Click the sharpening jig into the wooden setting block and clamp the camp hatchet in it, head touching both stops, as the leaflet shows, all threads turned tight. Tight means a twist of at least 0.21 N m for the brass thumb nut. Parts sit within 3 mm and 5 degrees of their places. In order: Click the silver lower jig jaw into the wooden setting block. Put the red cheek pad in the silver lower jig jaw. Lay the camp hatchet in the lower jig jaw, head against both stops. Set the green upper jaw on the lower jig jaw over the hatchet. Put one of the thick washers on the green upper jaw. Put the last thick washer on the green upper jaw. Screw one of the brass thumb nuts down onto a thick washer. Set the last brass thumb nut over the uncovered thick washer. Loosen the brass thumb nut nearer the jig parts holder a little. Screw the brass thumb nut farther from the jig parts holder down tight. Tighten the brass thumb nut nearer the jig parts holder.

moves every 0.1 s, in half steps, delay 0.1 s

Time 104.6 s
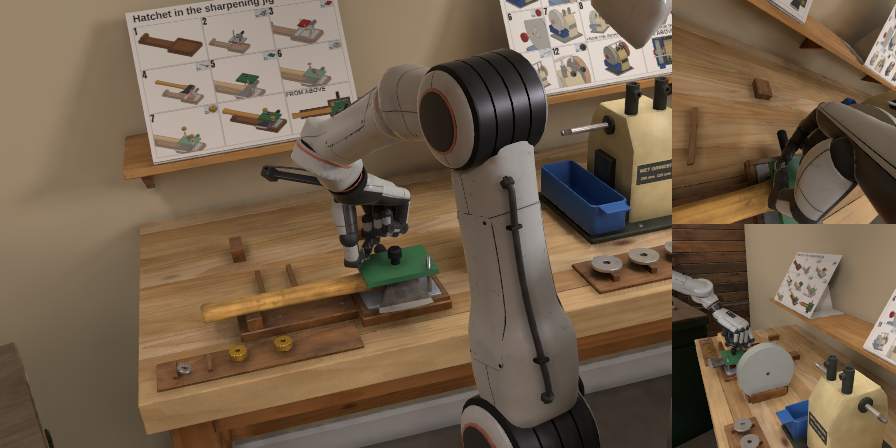C526 R494664549500600500543500590007t524545655i525583657m509564590r486560580l469559573e527562431

R474448484t500496500i499506500m500499502r500499502l500499502
R451456469500502500500t500492500i499511499m500499508r500498506l500498505
R430476454500504500500i499510499m500499508
R418494446500504500500t499497500m499500509r500496505l501498508
R413504443498504499500m499499508r500497505
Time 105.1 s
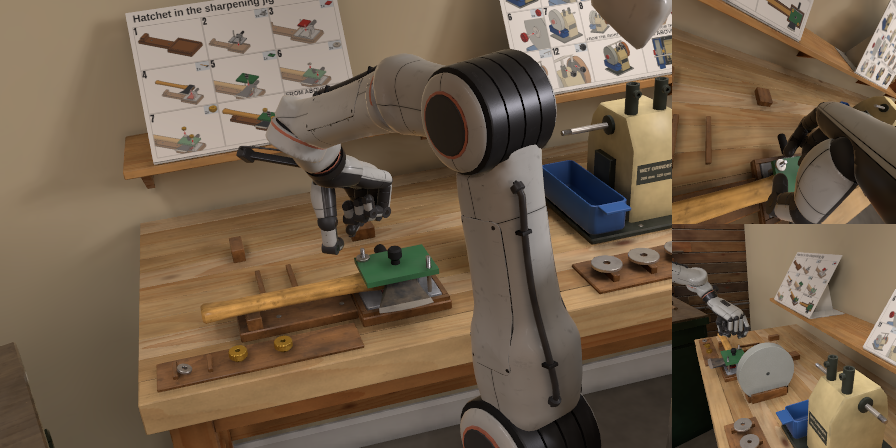C526 R485654543499600501545500589019t524538655i524593656m509563597r486559585l469557577e528561427

R413506441498504499500r500498504l501499505
R415506443r500500503
R415506443498502499500m500500501r500501502
R415506443498504499500r500501502l500500501
R413508443498504501500r500501502
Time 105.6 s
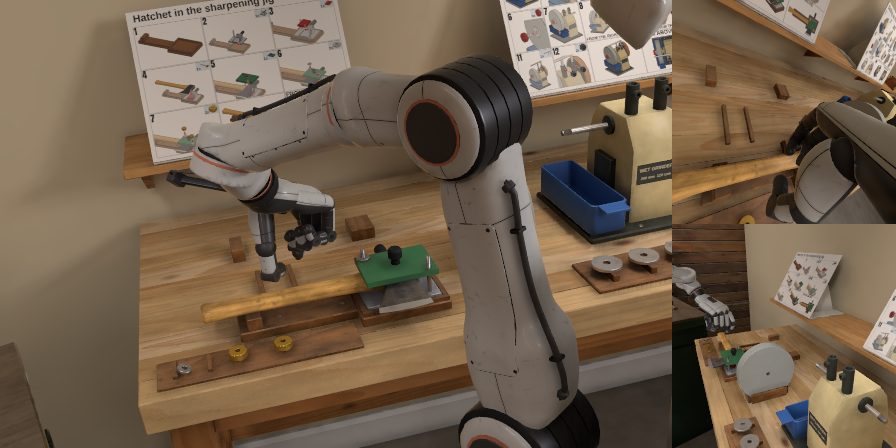C526 R462655527501600501548499588020t523538655i524596656m508561605r486556591l470555584e522562427

R415516443498504501500r500501502
R415522443
R418528446498504501500
R420532447
R423538450499504502500
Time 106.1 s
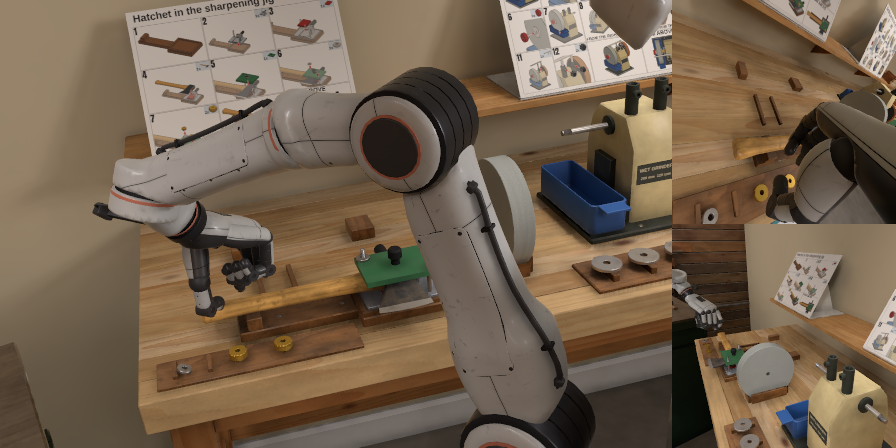C526 R439660512501600501552499586020t523538655i524596656m508561605r486557594l469555585e510565430

R430540454
R446534463498502501500
R462524474
R483510489499500502500
R495502494
